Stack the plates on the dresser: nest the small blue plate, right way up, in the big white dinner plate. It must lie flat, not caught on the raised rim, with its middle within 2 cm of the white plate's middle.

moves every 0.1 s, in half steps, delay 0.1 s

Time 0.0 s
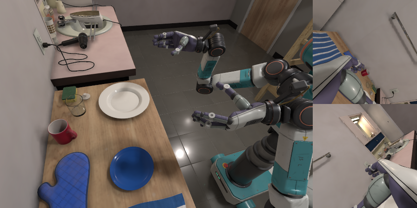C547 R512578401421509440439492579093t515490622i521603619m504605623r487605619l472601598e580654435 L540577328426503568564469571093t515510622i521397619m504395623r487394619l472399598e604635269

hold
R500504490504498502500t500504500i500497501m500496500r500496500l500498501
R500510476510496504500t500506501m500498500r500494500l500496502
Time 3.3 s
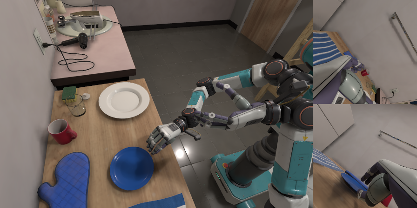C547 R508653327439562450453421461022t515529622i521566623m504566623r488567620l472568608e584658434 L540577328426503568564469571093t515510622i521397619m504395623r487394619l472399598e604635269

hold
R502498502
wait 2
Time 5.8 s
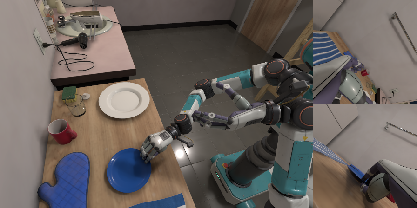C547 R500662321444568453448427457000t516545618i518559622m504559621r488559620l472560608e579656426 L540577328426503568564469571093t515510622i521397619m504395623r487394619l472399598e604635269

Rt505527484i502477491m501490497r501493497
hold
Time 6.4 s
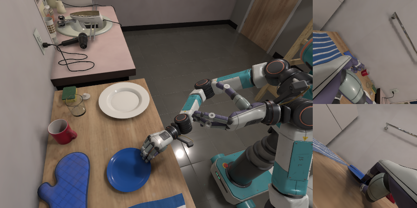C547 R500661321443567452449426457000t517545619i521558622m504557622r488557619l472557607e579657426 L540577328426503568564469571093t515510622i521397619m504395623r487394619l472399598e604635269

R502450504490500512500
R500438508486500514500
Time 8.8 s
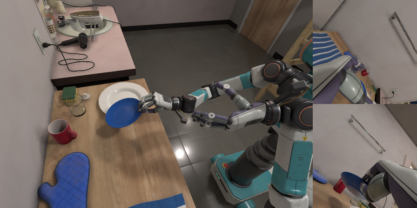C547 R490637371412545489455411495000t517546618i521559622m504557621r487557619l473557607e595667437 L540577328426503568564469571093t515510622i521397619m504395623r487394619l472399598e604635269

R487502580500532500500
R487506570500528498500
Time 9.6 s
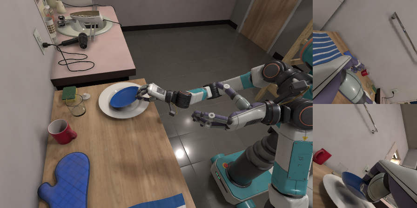C547 R486647394421559513442420511000t517546618i520559622m504557622r488557619l473557607e596668437 L540577328426503568564469571093t515510622i521397619m504395623r487394619l472399598e604635269

R500536500498500482500m501489494r500498499
R500528498498500488500
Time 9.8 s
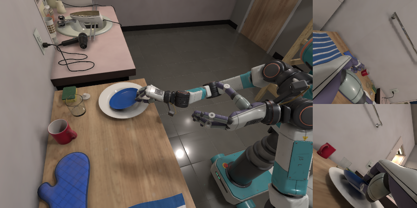C547 R485653395427567513434426512000t517545618i520558622m504557622r488557619l473557607e596667438 L540577328426503568564469571093t515510622i521397619m504395623r487394619l472399598e604635269

R500518502
R500508500500500498500t501526484i500478491r500499500
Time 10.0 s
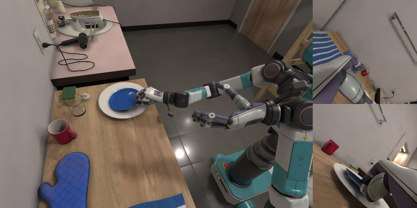C547 R485656395430570513431429513000t517544619i520557622m505557621r488557619l473557607e596667437 L540577328426503568564469571093t515510622i521397619m504395623r487394619l472399598e604635269

R502500500500500498500
hold
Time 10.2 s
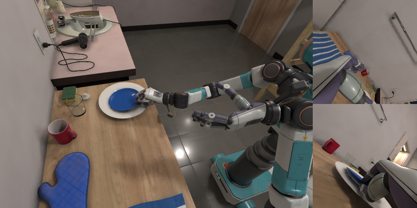C547 R485657395430570513431429513000t517544619i520557622m505557621r488557619l473557607e596667437 L540577328426503568564469571093t515510622i521397619m504395623r487394619l472399598e604635269

R500498500
R498498500t500514493i501489496m500495497
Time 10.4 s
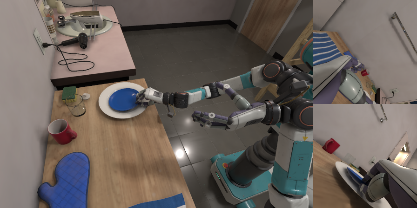C547 R486657395430570513431429513000t516544619i519557622m505557621r488557619l473557607e596667437 L540577328426503568564469571093t515510622i521397619m504395623r487394619l472399598e604635269

R496494500t500501500i501500500m500501500r500501500
R496490500t500499500i500501500l500501500
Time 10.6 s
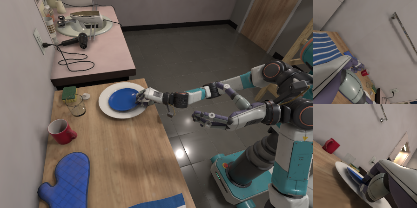C547 R485657395430570513431429513000t517544619i520558622m505557621r488557619l473557607e596667437 L540577328426503568564469571093t515510622i521397619m504395623r487394619l472399598e604635269

R498488502r500501500
R498488502t499500499i499500500m500501500r500501500l500502500
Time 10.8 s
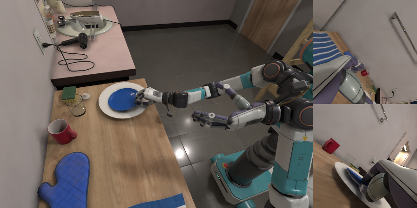C547 R485656395430571512430429513001t517542620i520559622m505558622r488558619l473557607e595667437 L540577328426503568564469571093t515510622i521397619m504395623r487394619l472399598e604635269

R500490500t500500499i499501500r500502500l500502500
R502490500t499495500i499504501m500505500r500505500l500505500
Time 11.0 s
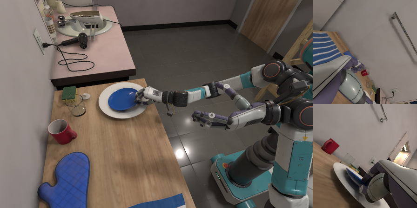C547 R484655395430571513431429513002t517542619i520559622m505558622r488558619l473558608e595667437 L540577328426503568564469571093t515510622i521397619m504395623r487394619l472399598e604635269

R504490500t499487502i501508501m500509501r500509500l499512500
R506488500t499490502i501504501m500505501r500505500l500507500
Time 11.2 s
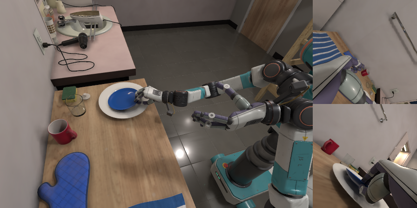C547 R485654395430571513431429513009t516538620i519562622m505561622r488562619l473561608e594666437 L540577328426503568564469571093t515510622i521397619m504395623r487394619l472399598e604635269

R510488498t499488501i501505500m499506501r500505500l500507500
R520480496500500502500t499493501i501502500m499503501r500501500l500502500
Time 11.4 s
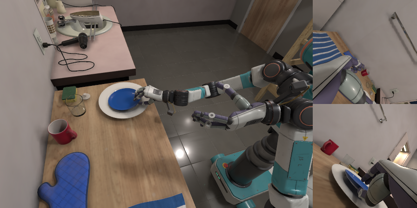C547 R485653395430571512431429513020t515530621i520566623m505566622r488566619l472567608e594666437 L540577328426503568564469571093t515510622i521397619m504395623r487394619l472399598e604635269

R530472494502500506500t500493500i501505500m499506500r500505500l500505500
R542458493502500510500t500500501i501503500m500503500r500502500l500502500
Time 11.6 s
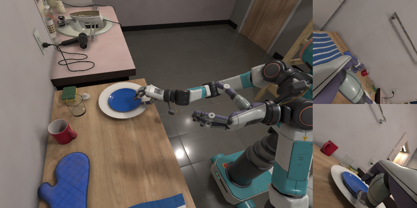C547 R488650394429570513432428513029t515524622i520568623m504568623r488567619l472569608e595667438 L540577328426503568564469571093t515510622i521397619m504395623r487394619l472399598e604635269

R554444491502500512500t500499500i500506500m500505500r500505500l500505500e510498518
R558434491502500514500i500504500
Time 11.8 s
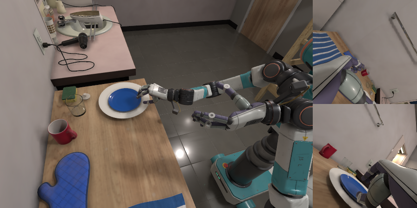C547 R491647393427567513434426512033t515523622i521570623m504571623r488570619l472572608e596667438 L540577328426503568564469571093t515510622i521397619m504395623r487394619l472399598e604635269

R554428491502500516500t500496500i500506500m500506500r500506500l500506499
R544436491502500514500t500499500i500502500m500502500r500502500l500502500
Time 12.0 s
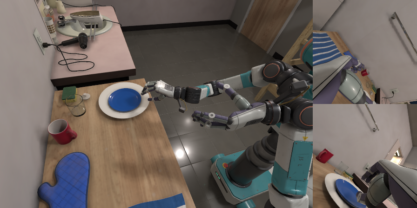C547 R499637392423562514439422511036t515523622i521574623m504574623r488573619l472575608e597666441 L540577328426503568564469571093t515510622i521397619m504395623r487394619l472399598e604635269

R532450494502500510500t500496500i500504500m500504500r500504500l500504499
R518468498502500508500t500493500i500506500m500506500r500506500l500506499
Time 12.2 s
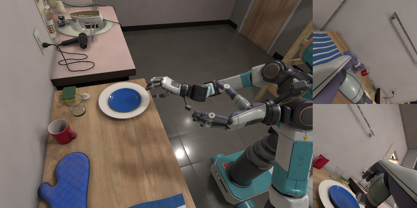C547 R504631391420558514443419510040t515521622i521576623m504576623r488575619l472577607e597666441 L540577328426503568564469571093t515510622i521397619m504395623r487394619l472399598e604635269

R508486500t500490500i500509500m500509500r500509500l500508498
Rt500490500i500509500m500509500r500509500l500508498
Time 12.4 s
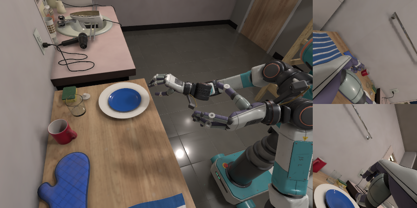C547 R505628391418556514445417510049t515517622i521580623m504581623r488579619l472581607e597666441 L540577328426503568564469571093t515510622i521397619m504395623r487394619l472399598e604635269

Ri500505500m500505500
Rl500503499
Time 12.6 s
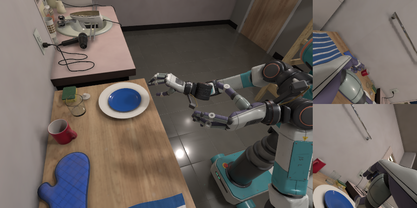C547 R505628391418556514445417510061t515510622i521586623m504586623r488585619l472586605e597666441 L540577328426503568564469571093t515510622i521397619m504395623r487394619l472399598e604635269

hold
hold
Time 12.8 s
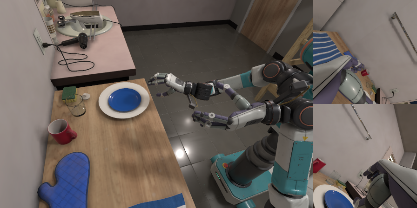C547 R505628391418556514445417510063t515509622i521587623m504587623r488586619l472587605e597666441 L540577328426503568564469571093t515510622i521397619m504395623r487394619l472399598e604635269

hold
hold
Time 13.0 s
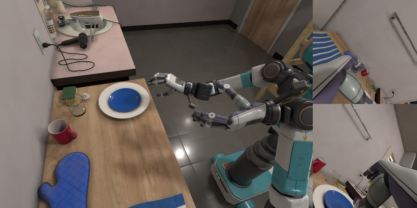C547 R505628391418556514445417510063t515509622i521587623m504587623r488587619l472588605e597666441 L540577328426503568564469571093t515510622i521397619m504395623r487394619l472399598e604635269

hold
hold
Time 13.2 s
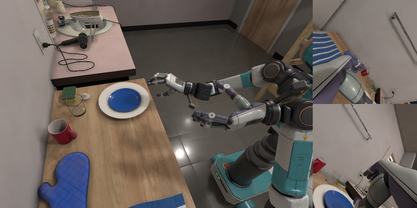C547 R505628391418556514445417510063t515509622i521587623m504587623r488587619l472588605e597666441 L540577328426503568564469571093t515510622i521397619m504395623r487394619l472399598e604635269

hold
hold
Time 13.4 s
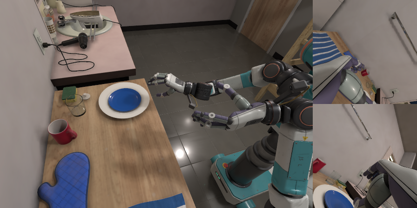C547 R505628391418556514445417510063t515509622i521587623m504587623r488587619l472588605e597666441 L540577328426503568564469571093t515510622i521397619m504395623r487394619l472399598e604635269

done
